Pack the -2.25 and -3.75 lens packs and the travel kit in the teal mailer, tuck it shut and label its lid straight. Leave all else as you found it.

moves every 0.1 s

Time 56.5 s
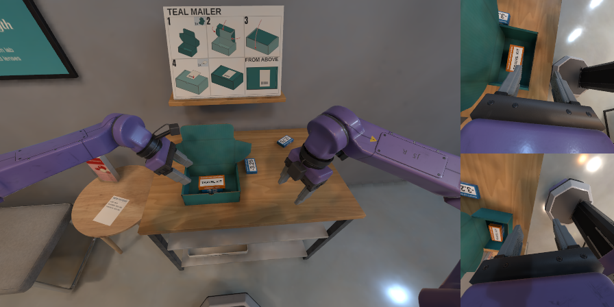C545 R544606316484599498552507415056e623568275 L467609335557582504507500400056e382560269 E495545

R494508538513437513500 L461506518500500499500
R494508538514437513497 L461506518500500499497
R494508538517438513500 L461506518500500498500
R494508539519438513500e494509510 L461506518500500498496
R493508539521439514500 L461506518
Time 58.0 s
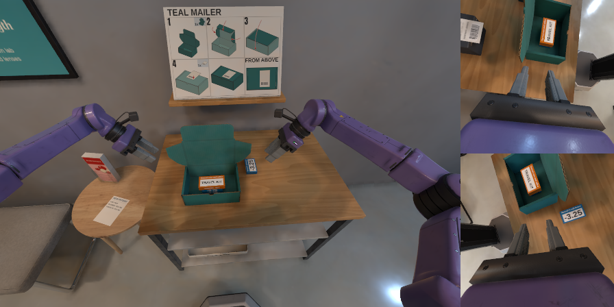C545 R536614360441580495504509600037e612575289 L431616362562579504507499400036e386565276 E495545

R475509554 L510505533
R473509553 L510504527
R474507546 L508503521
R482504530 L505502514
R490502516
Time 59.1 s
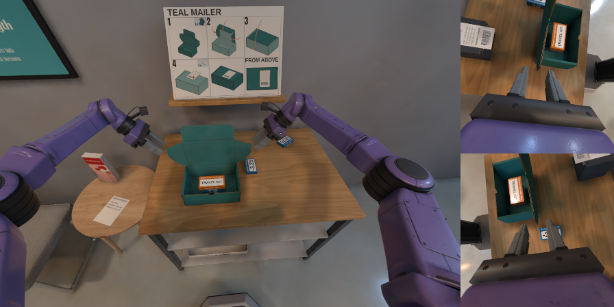C545 R527618378438579496493500600034e591576303 L435618372561579504507500400036e398568286 E495545

R484519498 L516519501
R482523498500500500496 L518522501500500500496
R482522499 L518522502
R484520499 L516521501
R489514499 L512514500
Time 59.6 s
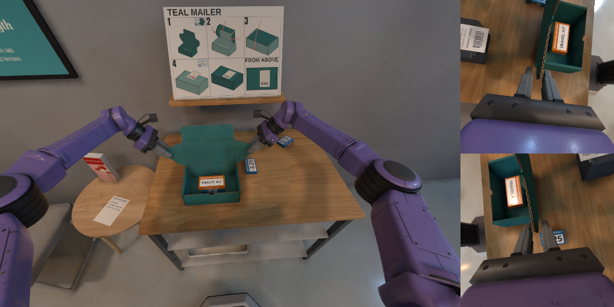C545 R520626378438579495493500600022e588580304 L441626372561579504507500400022e399571287 E495545

R494508499 L507508500
hold
R499501499500500500484 L501501500500500500484
hold
R500500500
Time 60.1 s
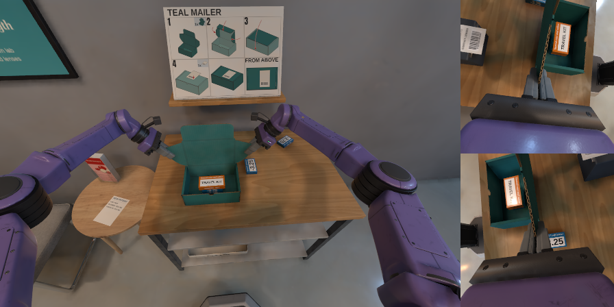C545 R519628378438579495493500600007e588581304 L443628372561579504507500400006e400572288 E495545

hold
R500500500500502500500 L500500499500498500500
R500500497500509499500e515505493 L500500496500490500497
R500500492500519499500 L501501492500481501500
R499500487500529499500 L503501488500471501500
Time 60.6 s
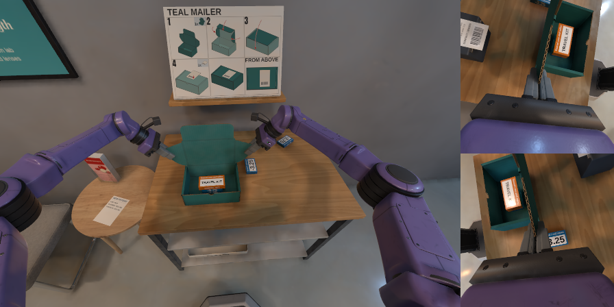C545 R519627377439579502503500600007e591582303 L443627371560579510517500401006e396571285 E495545

R497500484501536500500 L505501485500464501500
R494500483501540500500 L508500484501459500500
R492500483500542501500 L510500484501457499500
R489499483500543501500e521496486 L513500485501457499500
R487499484500543501500e510498493 L515499486501457499500
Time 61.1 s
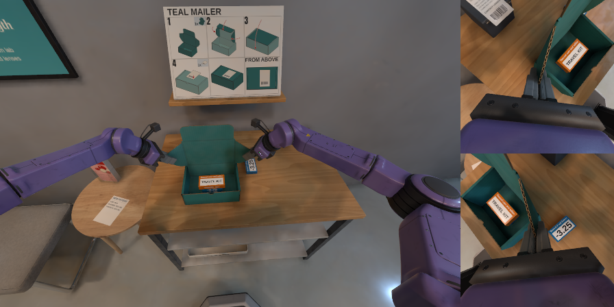C545 R517627370449580533554500584007e605582295 L445628365546580540565500424006e382566272 E495545

R486499485500543501500 L517499488500458499500
R485499487501543501500 L518499489500458499500
R484499489501543501500 L519499491501458499500
R483499491501543500500 L519499493501458499500
R482499493500543500500 L519499496501457499500
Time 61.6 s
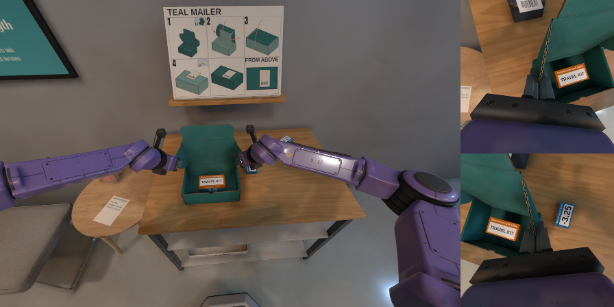C545 R512628366474579555590500543007e602581297 L452628361518580558595500470006e385557272 E495545

R482499495501542500500 L518499498502458499500
R484502494506536502500 L516502497507464499500
R488505492513528503500 L513506494514472500500
R494511489522518503500 L508511490522482500500
R498514486530510503500 L505515487529491501500
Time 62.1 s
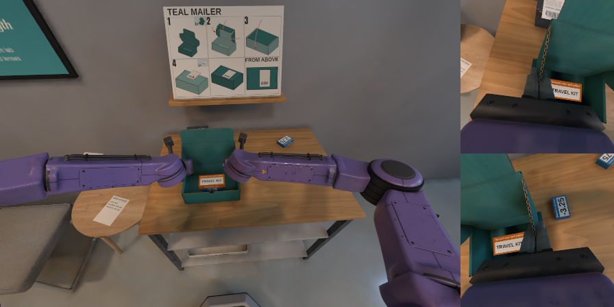C545 R507630363497570571600501504007e590579303 L456630359492570571599500511006e395554281 E495545

R500518485534504503500e495516500 L503518486534496502500
R500520485536501503500e493520500 L502521486536499502500
R499520487533500503500e490521501 L502521488534500502500
R499518490529500502500e487519502 L502519490529501502500
R499513493520500501500 L502513493520501501500
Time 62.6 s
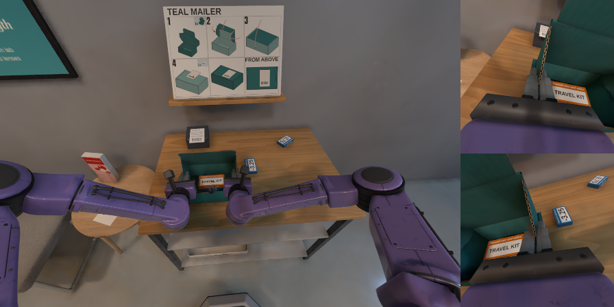C545 R507637358497534594600503502007e587586303 L457636354490534594599497511006e400562287 E495545

L501507496511500501516
hold
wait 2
R500500500500500500500 L500500501
hold
L500499498
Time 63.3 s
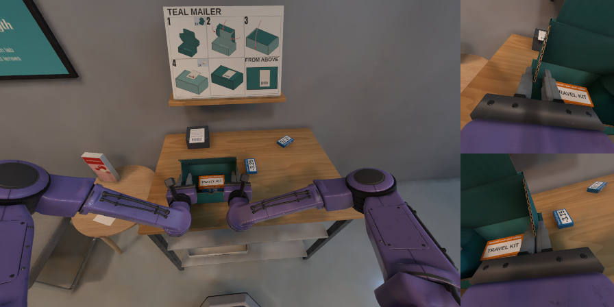C545 R507638357497528596600503503007e585588304 L457638353490528596599497511022e404564289 E495545

L502496487
L503492474
L502489467496502504500
L501486467489504510503
L497485474478509519500
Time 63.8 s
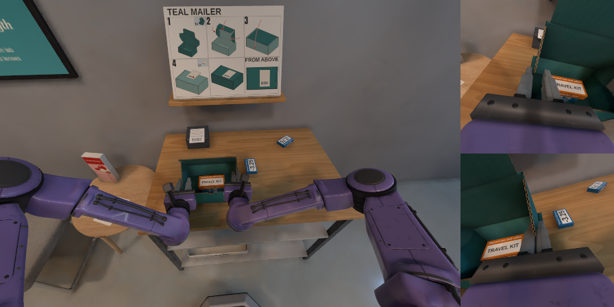C545 R507638357497528596600503503007e585588304 L458635345491531595600500510025e402560288 E495545

L494483480468514528500e474460469
L493482483461521533500e474454462
L493479485457526534506e479452460
L495474486456531530500e486453461
L497466489457533526511e494456465
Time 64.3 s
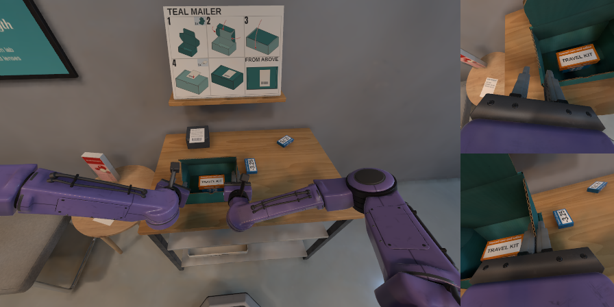C545 R507638357497528596600503503007e585588304 L455628339491567573590538476031e394544276 E495545

L500452495462532520500e499461469
L502439501468529515510
L504429507473526510500
L507427511475524508510
L518433517474526506500
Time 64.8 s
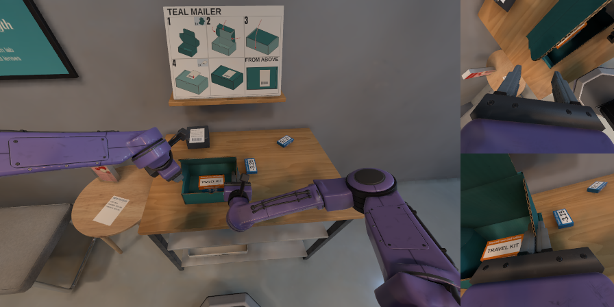C545 R507638357497528596600503503007e585588304 L455607339494591542563536431062e395531266 E495545

L531444522473529505505
L548466527472530504500
L559487530474530502504
L566504531475529500500
L566512531477527498500
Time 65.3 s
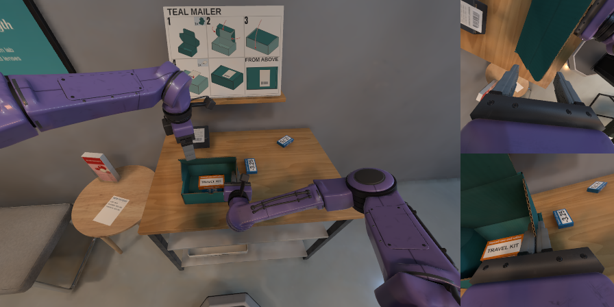C545 R507638357497528596600503503007e585588304 L471594348498600509531509405071e417530280 E495545

L558513526481523497500
L548512521485519497500
L532508513
L517505507496507498503
hold
